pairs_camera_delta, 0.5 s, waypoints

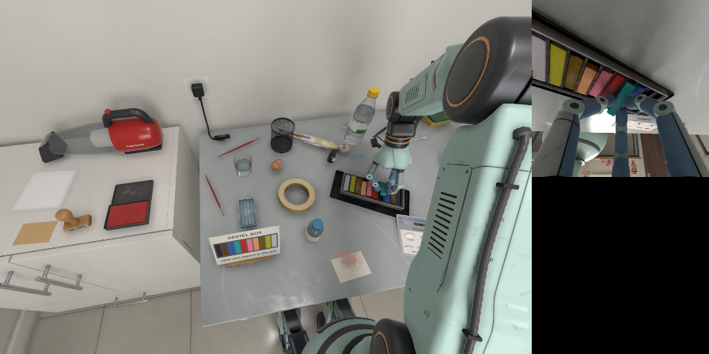R 366 34 699, 8 83 55, 95 11 -30, 14, tips 0 -18 146, 11 8 144, -11 8 144. Base. Head -10 56. Camera 635, 0 -56 -83

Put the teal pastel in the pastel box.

position x=+4 y=+5 z=+4 rotation rx=+6.4 ry=-4.8 rz=+7.3 grip=-13 thumb thumb_x=+0 thumb_y=+6 thumb_z=-2 index index_x=-2 index_y=-3 index_z=-1 middle middle_x=+2 middle_y=-3 middle_z=-1 | base forward=+0 left=+0 turn_left=+0.0
